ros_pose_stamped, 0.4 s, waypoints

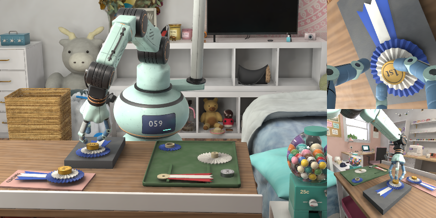R 454 -326 88, -44 -11 -89, 86 23 -46, 40, tips 0 -27 147, 25 14 147, -25 15 146. Camera 2227 -486 599, -95 22 -23, 23 97 -2
pose: {position: {x: 0.4537, y: -0.3262, z: 0.0876}, orientation: {x: -0.594, y: -0.769, z: 0.185, w: 0.146}}
gripper: {position: 0.0403}
thumb: {thumb_x: 0.0000, thumb_y: -0.0271, thumb_z: 0.1468}
index: {index_x: 0.0246, index_y: 0.0144, index_z: 0.1465}
middle: {middle_x: -0.0250, middle_y: 0.0147, middle_z: 0.1463}

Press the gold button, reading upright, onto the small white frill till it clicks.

pose: {position: {x: 0.4596, y: -0.3251, z: 0.0844}, orientation: {x: -0.606, y: -0.792, z: 0.064, w: 0.050}}
gripper: {position: 0.0118}
thumb: {thumb_x: 0.0000, thumb_y: -0.0137, thumb_z: 0.1469}
index: {index_x: 0.0120, index_y: 0.0069, index_z: 0.1466}
middle: {middle_x: -0.0125, middle_y: 0.0072, middle_z: 0.1464}
